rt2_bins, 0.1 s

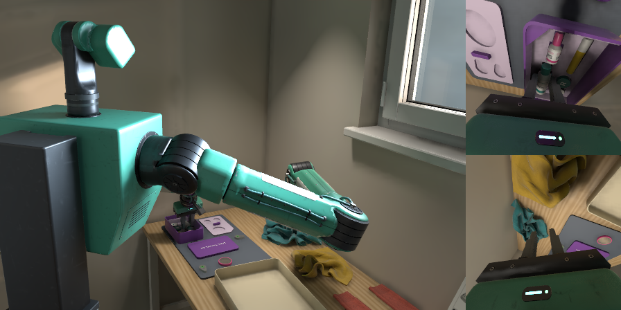R 597 -446 189, 41 8 -91, -86 37 -36, 26. L 690 16 37, 28 17 -95, -71 70 -8, 25. Base. Camera -774 -633 812, 92 28 -28, 30 -95 2

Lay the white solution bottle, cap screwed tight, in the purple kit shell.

0 128 128 128 128 128 128 195 128 128 128 128 128 128 198 128 128 128
